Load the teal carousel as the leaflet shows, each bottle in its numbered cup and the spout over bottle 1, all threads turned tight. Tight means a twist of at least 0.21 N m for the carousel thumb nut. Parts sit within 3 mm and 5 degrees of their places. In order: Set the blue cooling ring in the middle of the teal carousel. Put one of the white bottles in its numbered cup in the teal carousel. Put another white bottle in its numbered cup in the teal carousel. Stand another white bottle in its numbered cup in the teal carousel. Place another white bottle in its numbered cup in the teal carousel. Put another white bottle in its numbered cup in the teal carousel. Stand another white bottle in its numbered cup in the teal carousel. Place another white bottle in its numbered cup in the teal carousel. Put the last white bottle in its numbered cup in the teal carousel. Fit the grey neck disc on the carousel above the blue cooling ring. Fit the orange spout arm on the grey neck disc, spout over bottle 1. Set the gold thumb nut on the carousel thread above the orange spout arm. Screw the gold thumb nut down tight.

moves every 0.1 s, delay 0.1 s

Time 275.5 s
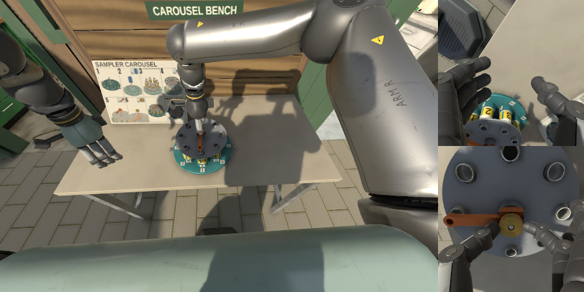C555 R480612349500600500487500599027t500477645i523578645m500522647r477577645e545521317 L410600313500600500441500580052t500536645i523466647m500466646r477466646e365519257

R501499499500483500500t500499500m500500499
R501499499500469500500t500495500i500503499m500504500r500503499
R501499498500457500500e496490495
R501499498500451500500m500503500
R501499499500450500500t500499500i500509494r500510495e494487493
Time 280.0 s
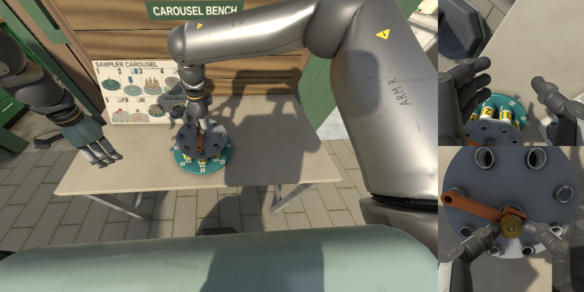C555 R480613349500600500455500590023t500479644i523588641m500520646r477582644e545519317 L410601313500600500441500580052t500536645i523466647m500466646r477466646e365519257

hold
hold
R502498499500501499500t500519492m500469485r500499500
R502497499t500507498i500501500m500489497
R503497499500501500500t500499500m500500501r500501500
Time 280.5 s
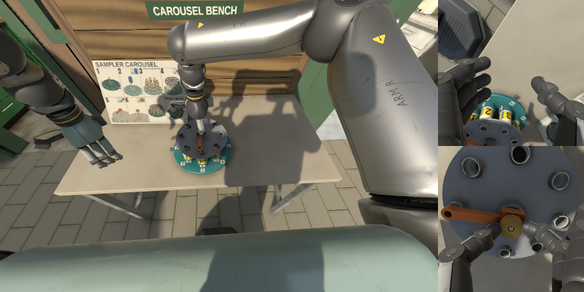C555 R480613349500600500473500596023t500479644i523588641m500520646r477581644e545521317 L410601313500600500441500580052t500536645i523466647m500466646r477466646e365519257

Rm500501500r500501500
Ri500500501
Rt500500499i500498501m500500499
Rt500497500i500499500m500501499
Rt500495500m500502499
